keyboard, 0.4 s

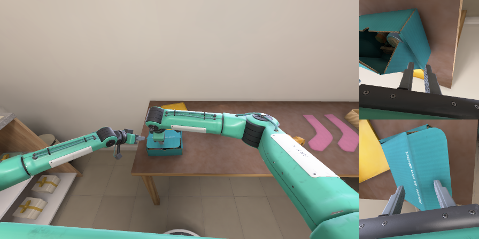R -92 576 454, 1 95 31, -2 31 -95, 58. L -224 635 488, 48 71 52, -86 28 42, 20. Base. Head 3 44. Camera 743, 0 70 71, 100 0 0

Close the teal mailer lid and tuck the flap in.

L> d14 f10 w62 k16 e13 l3
